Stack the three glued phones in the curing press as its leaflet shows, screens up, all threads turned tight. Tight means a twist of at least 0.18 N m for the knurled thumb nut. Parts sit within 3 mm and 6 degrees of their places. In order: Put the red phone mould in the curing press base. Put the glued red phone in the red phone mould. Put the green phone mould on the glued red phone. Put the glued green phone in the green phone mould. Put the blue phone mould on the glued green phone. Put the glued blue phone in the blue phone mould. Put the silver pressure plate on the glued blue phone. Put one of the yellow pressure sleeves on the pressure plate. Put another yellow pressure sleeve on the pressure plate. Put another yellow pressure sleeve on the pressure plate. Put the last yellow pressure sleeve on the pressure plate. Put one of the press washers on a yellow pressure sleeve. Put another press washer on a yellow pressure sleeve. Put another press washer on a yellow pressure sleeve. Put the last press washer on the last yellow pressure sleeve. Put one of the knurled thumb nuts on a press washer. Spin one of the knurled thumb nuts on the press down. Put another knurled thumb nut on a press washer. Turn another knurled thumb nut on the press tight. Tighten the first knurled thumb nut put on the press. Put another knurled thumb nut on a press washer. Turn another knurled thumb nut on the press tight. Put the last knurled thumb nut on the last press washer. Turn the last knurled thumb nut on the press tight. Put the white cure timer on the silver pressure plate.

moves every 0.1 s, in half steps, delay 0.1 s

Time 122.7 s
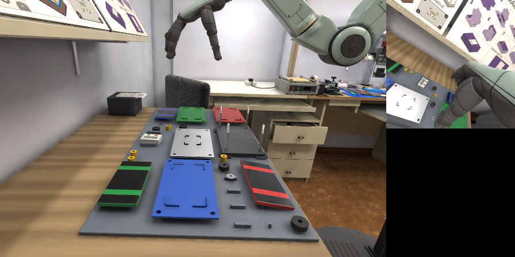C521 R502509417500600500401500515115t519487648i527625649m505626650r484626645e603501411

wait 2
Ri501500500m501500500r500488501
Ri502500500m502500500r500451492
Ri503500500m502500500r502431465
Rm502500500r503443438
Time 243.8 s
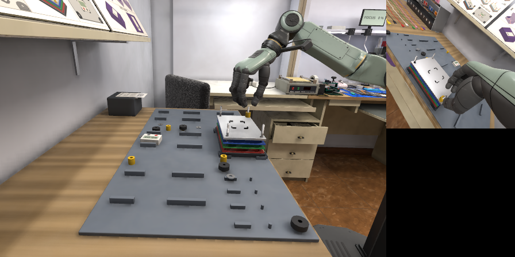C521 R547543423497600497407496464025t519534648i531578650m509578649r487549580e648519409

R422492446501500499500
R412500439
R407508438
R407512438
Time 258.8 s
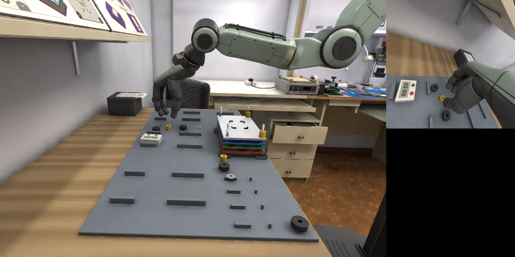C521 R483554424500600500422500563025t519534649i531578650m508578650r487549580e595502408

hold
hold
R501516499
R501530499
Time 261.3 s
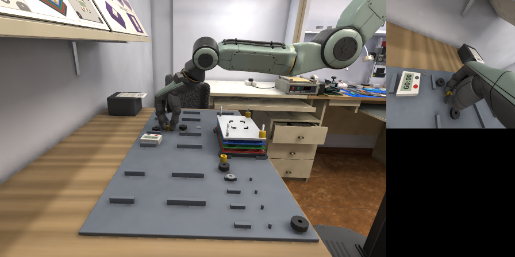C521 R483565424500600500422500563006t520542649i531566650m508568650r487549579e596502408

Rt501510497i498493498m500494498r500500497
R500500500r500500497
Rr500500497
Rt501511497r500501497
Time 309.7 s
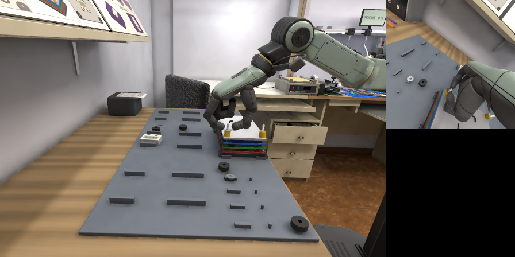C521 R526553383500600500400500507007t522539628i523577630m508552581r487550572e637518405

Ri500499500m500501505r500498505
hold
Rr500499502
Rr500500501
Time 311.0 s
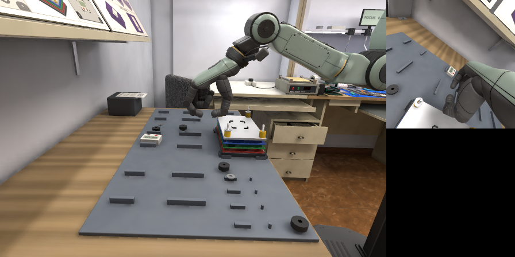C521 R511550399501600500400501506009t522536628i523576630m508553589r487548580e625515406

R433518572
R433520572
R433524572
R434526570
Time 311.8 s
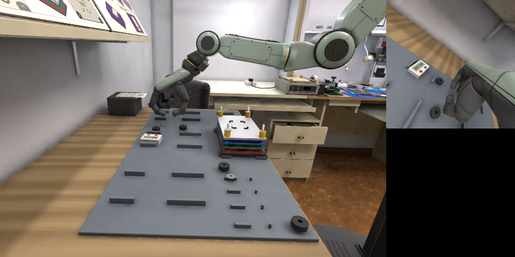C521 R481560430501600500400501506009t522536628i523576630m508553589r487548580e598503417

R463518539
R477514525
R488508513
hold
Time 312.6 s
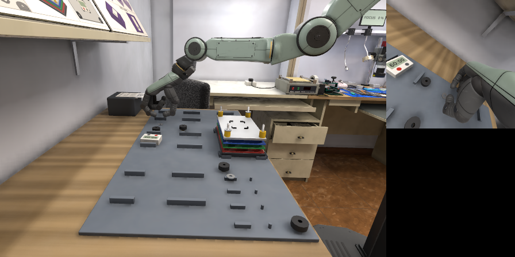C521 R474564438500600500400500507009t522536628i523576630m508553589r487548580e587495422

R498524496
R500526497
R500522500
R500516500
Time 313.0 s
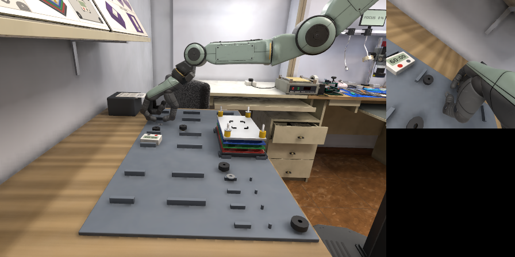C521 R473568438500600500400500507009t522536628i523576630m508553589r487548580e586495422

R500512500
hold
hold
Ri500501500
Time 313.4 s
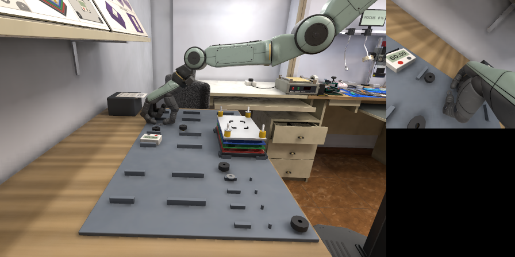C521 R474571438500600500400500507009t522536628i523577630m508553589r487548580e586494422

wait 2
R500502500
hold
R500502500
R500504500t500501500i500499500
Rt500504500i500496500
Ri500496501
Ri500496501
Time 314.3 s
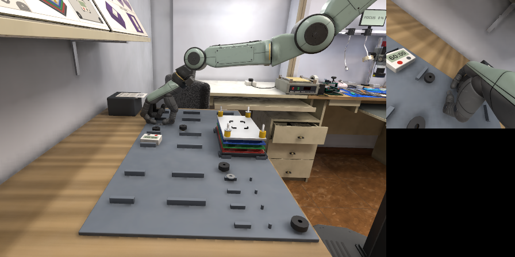C521 R473571438500600500400500507008t522538628i524576630m508553589r487548580e586494423

Ri500496500
Rt500501500i500495500
Rt500502500i500495500
Rt500499500i500500501
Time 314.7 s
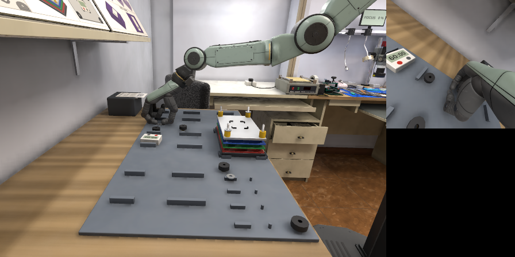C521 R473571438500600500400500507003t522540629i524571630m508553589r487548580e586494423

Rt500501499i500499499m500500499r500500499
R503504500t501503498i501497498m500500496r500500496
Rt501504499i501496499
Rm500500496r500500496
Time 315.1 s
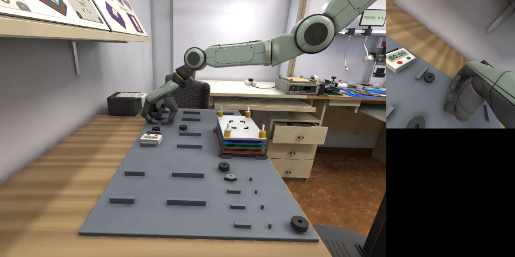C521 R473571438500600500400500507002t522540628i524571630m508553587r487548577e586494423

R501502499m500500496r500500497
Rm500500496r500500497
Ri500496498m500500496r500501497
R501502499t500504498i500495498m500500496r500501497
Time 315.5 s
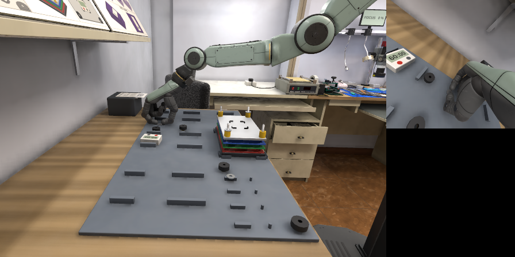C521 R473571438500600500400500507002t522541629i525570631m508553582r487549573e586494423

R507496498t500507496i501493496m500501497
R515490495t501509496i502491496m500501498r500501498
R522482494t501508496i501492496m500501498r500501498
R534476490t501505498i501495498m500500498r500501498
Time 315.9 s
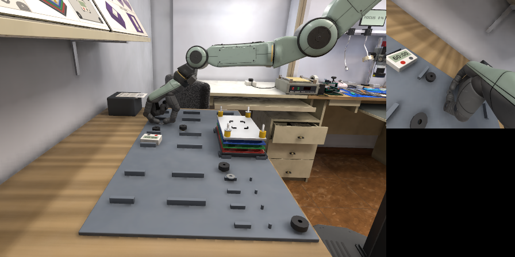C521 R476570437500600500400500507003t522541629i524570631m508554578r487550570e588496422

R543470489t501506497i501494497r500501498
R553466487t501507497i501493497
R562462484t501508496
R570460481t501510496i502491496
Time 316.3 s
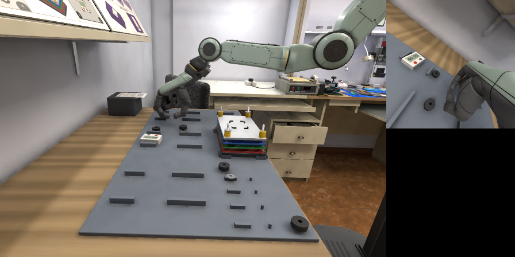C521 R486563434499600500400499507003t522540629i524570631m508554576r487551568e599504419

R577456479t501510495
R584454477
R584456477
R580462479
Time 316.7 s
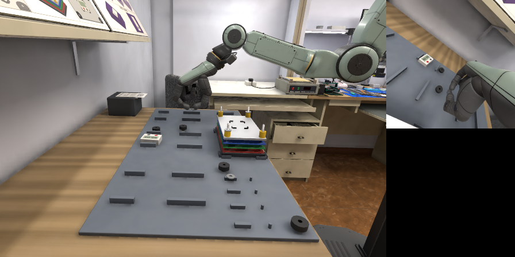C521 R501554430499600500400499507002t522541629i525570631m508554576r487551568e615512416

R573470481
R565476484
R553484487
R543492489
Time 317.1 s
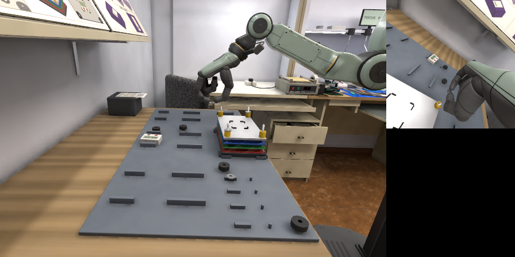C521 R519546426499600500400499507002t522541629i525570631m508554576r487551568e629516413

R529502492
R518512495t501507497i501492496
R507510498t500504498i500495497
hold
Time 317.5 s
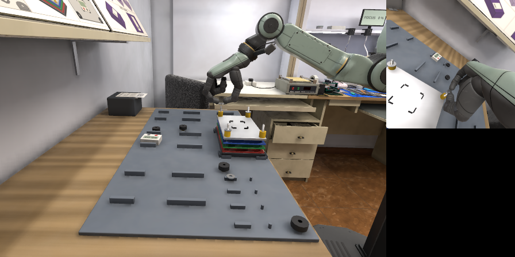C521 R525547424500600500400500507002t522541629i525570631m508554576r487551568e635517411

R500500500t500505498
hold
hold
R500502500
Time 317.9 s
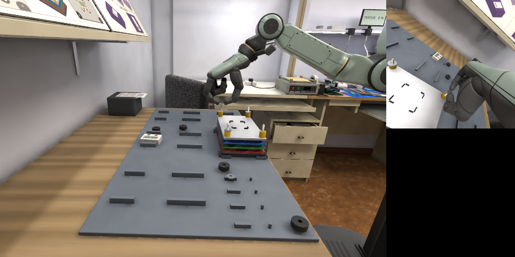C521 R525547424500600500400500507003t522540629i524570631m508554576r487551568e636517411

R499504499
R499506499
R499508499
R500508500
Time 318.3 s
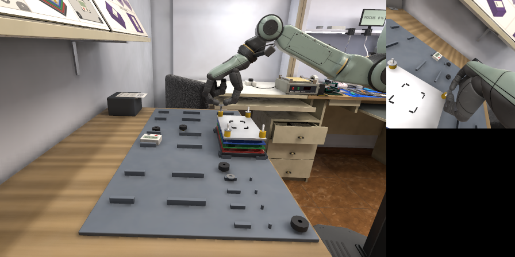C521 R525548424500600500400500507003t522540629i524570631m508554576r487551568e636517411

R500508500
R500510500
R500510500
R500510500
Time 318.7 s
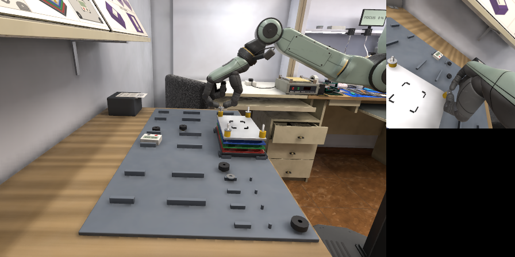C521 R525551424500600500400500507003t522540629i524570631m508554576r487551568e636518411

R500508500
R500508500
R500508500
R500506500
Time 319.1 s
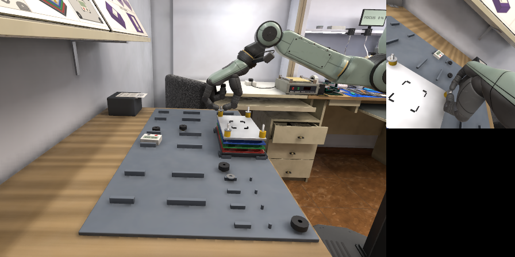C521 R525552424500600500400500507003t522540629i524570631m508554576r487551568e637518411

hold
hold
Rt501505498i501496499m500500501r500500501
Rt500502499i500498499
Rt500499500i500500499m500500499r500500499
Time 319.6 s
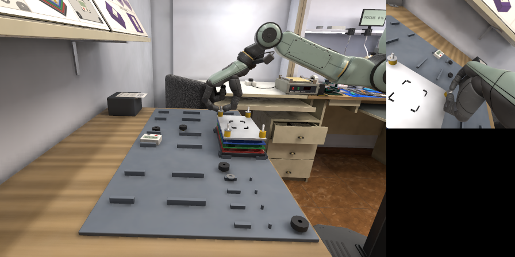C521 R525553424500600500400500507003t522540629i524570631m508554576r487551568e637518411

Ri500501500m500500499r500500499
Rt500499500
Rt500498500i499504500m500499503r500499503
Rt500496500i499506500m500499507r500499506
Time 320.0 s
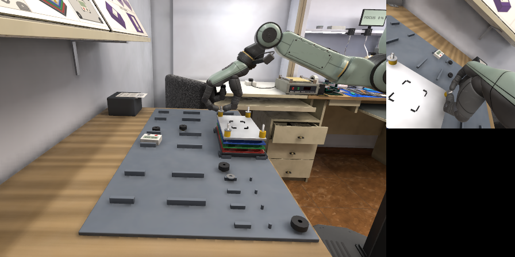C521 R525553424500600500400500507003t522540629i524570631m508554576r487551567e637518411

Rt500497500m500500507r500497508
Ri500502500m500500507r500498508
Rm500500507
Rr500500503
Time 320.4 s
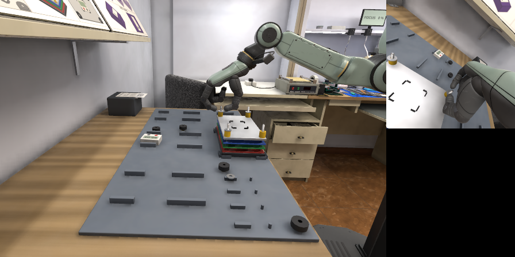C521 R525553424500600500400500507009t522536629i523576631m508553584r487548576e637518411

Rr500500502
hold
hold
R501494484500492500500m500500501
R500488467500484500500
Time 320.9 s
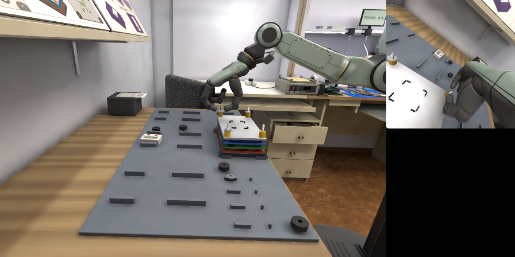C521 R525553424500600500400500507009t522536629i524576631m508553589r487548580e637518411

R498484449500474500500
R496482436500466500500
R496482431500464500500t500501500
R496484431499464501500
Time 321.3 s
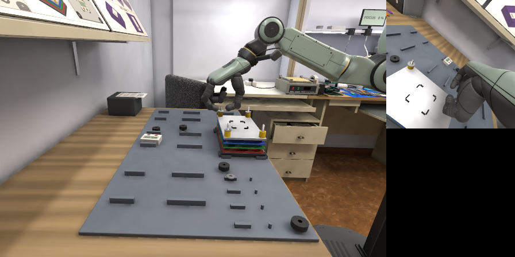C521 R525550414500600501401500488009t522536629i524576631m508553590r487548580e636517410

R498486432497464500500
R498486432499464499500
R496488431499464499500
R496492431499464499500
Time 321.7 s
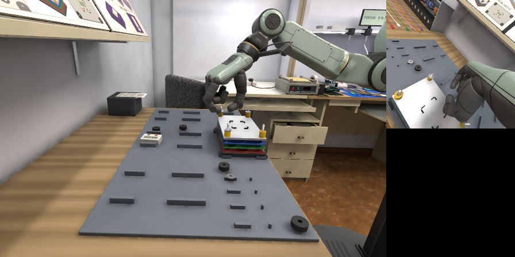C521 R524546398500600501408500461009t522537629i524576631m508553590r487548580e632517409

R498494432499462499500
R499496431497462500500
R496498431497464500500
R496502431500464500500
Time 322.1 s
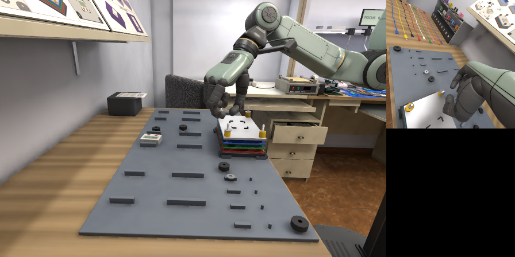C521 R524545385500600501421500439009t522537629i524576631m508553590r487548580e625515408

R496506431500464500500
R498512432497464500500
R498520432497464500500
R498530432499466499500
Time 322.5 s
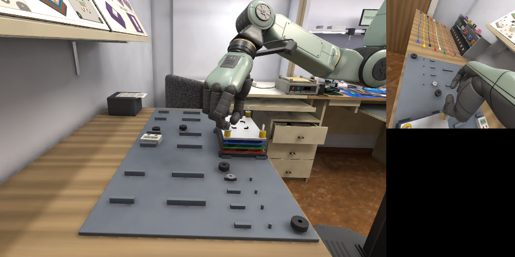C521 R523546367500600500444500417009t522537629i524576631m508553590r487548580e618513404

R497546439500468500500
R498560452499474501500
R499558472497486500500
R500546489499494501500
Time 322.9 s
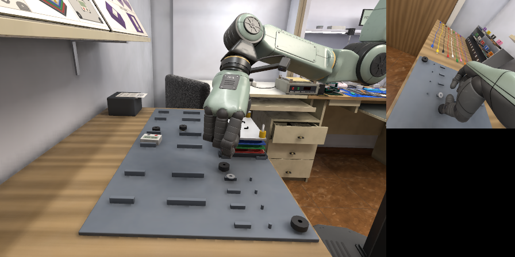C521 R523556354500600501465501406009t522537629i524576631m508553590r487548580e612511400

R501526499
hold
hold
R499512499t500498500i499501500
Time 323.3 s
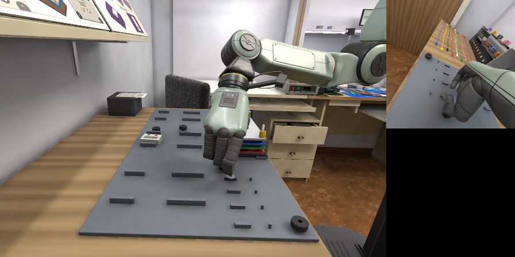C521 R523563352500600500468500405009t522537629i524576631m508553590r487548580e612511400

R499524499
R499526499i500501500
R499522501
R500516500
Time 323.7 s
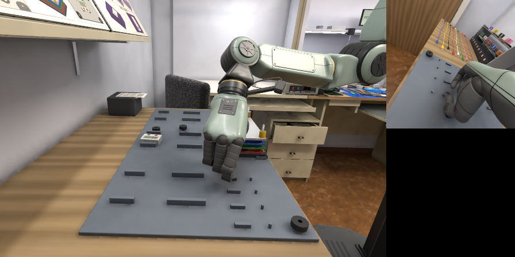C521 R523567352500600500468500405011t522535629i523577631m508553590r487548580e612511400

R500512500
hold
hold
R500502500499500499500
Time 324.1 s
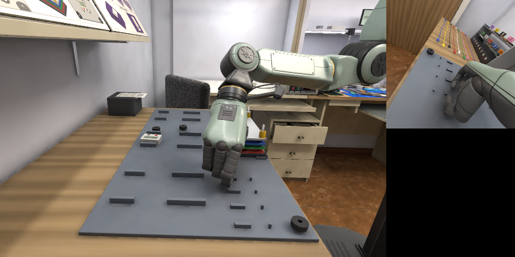C521 R523569352499600500468500405011t523535629i523577631m508553590r487548580e612511400

Rt500504500i501496500
R499502501t500505500i501495500
Ri500495500
Rt499502500i500495500
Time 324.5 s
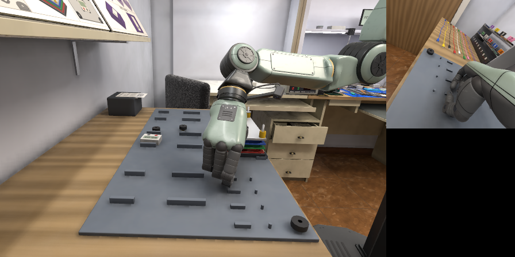C521 R523569352500600500467500405008t523537629i524575631m508553590r487548580e612511400

Ri500495500
Rt499502500i501495500
Rt499499499i500499499
R500502500t500502498i501498498m500500498r500500498
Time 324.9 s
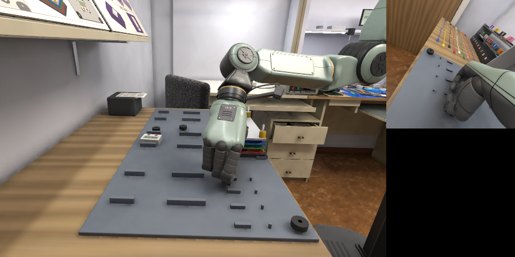C521 R523569352500600500467500405002t523539629i524569631m508553590r487548580e612510400

Rm500499496r500500496
Rt500503499
Ri500498500m500500496r500500497
Rm500500497r500501497
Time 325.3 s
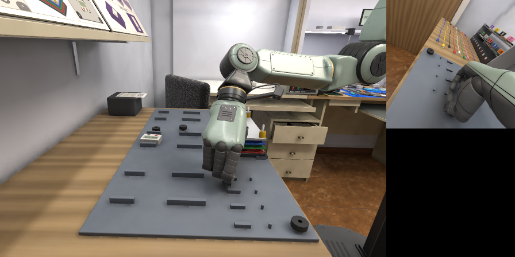C521 R523569352500600500467500405002t523539628i525569630m508552587r487548577e612511400

Rm500501497
hold
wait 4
Rt500501500i500499500
Rt501500500i500499500
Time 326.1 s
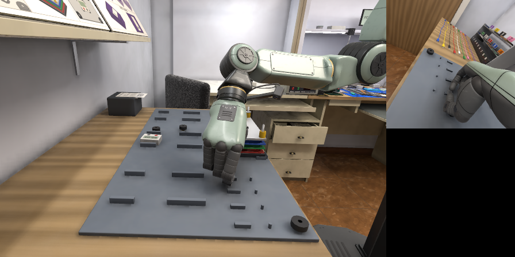C521 R523569352500600500468500405003t522539628i525569631m508553582r487549573e612510400

Rt500499500i500501500
hold
Rt500498500i500502500
Ri500502500
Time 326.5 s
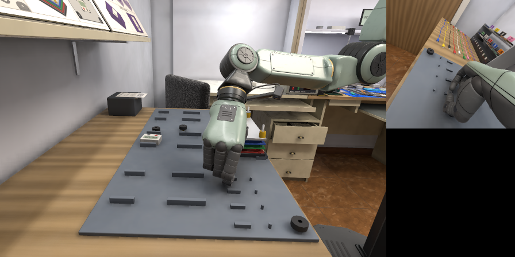C521 R523569352500600500468500405004t523538629i525569631m508553582r487549573e612510400

Rt499494501i499505500
Rt499492502i499507500m500500503r500499503
Rt499493501m500500505r500499505
Rt499496499m500500505
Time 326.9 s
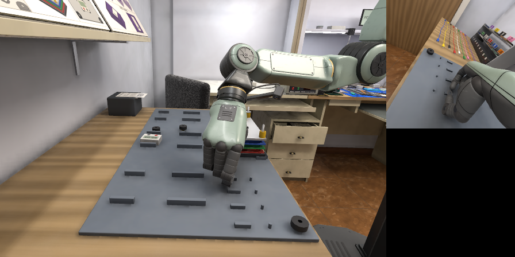C521 R523569352500600500467500405010t523535629i524573631m508553583r487549573e612510400

Rt500499499m500500504r500500503
Rt500501499
Rt500502499r500500501
Rt500503500
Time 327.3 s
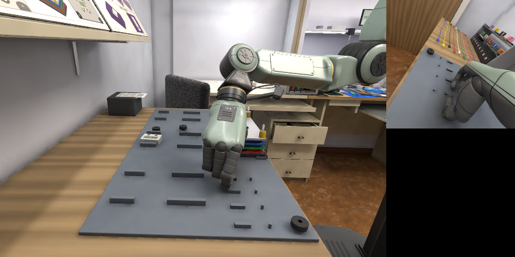C521 R523570352500600500468500405016t522530629i524577631m508553589r487548579e612511400

Rt500503500
Rt500503501
R500492500
R500476500
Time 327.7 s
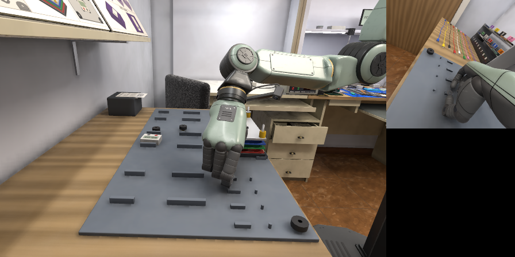C521 R522570352500600500468500405013t522533628i524577631m508553589r487548579e612510400

R503468500
R503470500
R501480501
hold
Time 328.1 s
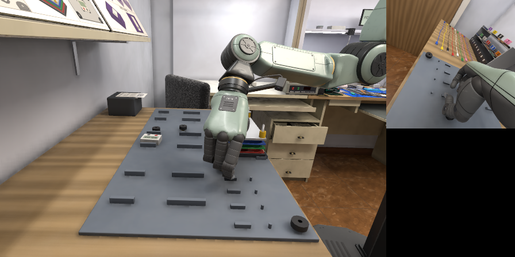C521 R523564352500600500468500405012t522535629i524577631m508553589r487548579e612511400

hold
hold
hold
R500512497501490501500
R498522496501482501500
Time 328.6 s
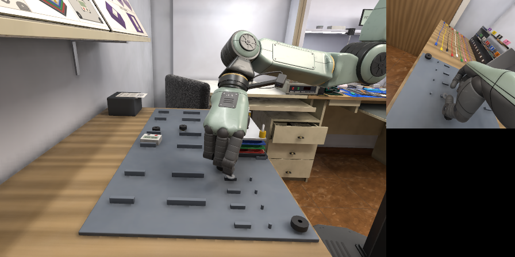C521 R523563352500600500468500405012t522535629i524577631m508553589r487548579e612511400

R499526499500486500500
R499522501
R500516500
R500512500
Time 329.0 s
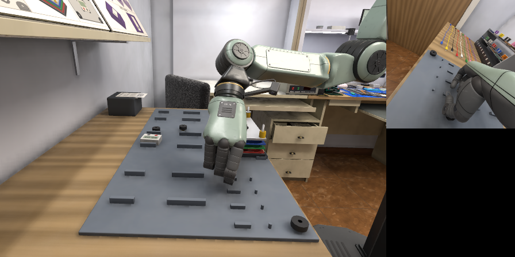C521 R522568352500600500476500403012t522535629i524577631m508553589r487548579e609509400

hold
hold
R500500500i500498500
Rt500504500i500494500
